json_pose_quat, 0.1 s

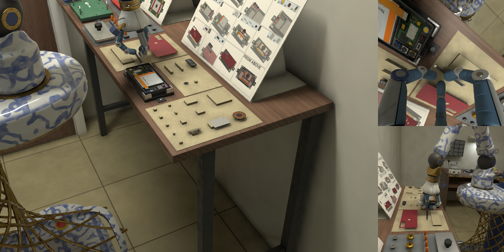R 429 153 830, 8 -4 -100, -8 100 -5, 15, tips 0 -17 132, 13 7 131, -12 7 131. Base. Camera 36 -980 1436, 36 72 -60, 89 -45 -2
{"arm": {"position": [0.429, 0.153, 0.830], "rotation": [0.037, -0.039, 0.998, -0.021], "gripper": 0.015, "thumb": [0.000, -0.017, 0.132], "index": [0.013, 0.007, 0.131], "middle": [-0.012, 0.007, 0.131]}, "base": [0.000, 0.000, 0.000]}

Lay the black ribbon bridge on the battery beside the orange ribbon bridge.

{"arm": {"position": [0.430, 0.148, 0.823], "rotation": [0.026, -0.126, 0.992, -0.012], "gripper": 0.013, "thumb": [0.000, -0.017, 0.133], "index": [0.014, 0.007, 0.132], "middle": [-0.013, 0.007, 0.132]}}
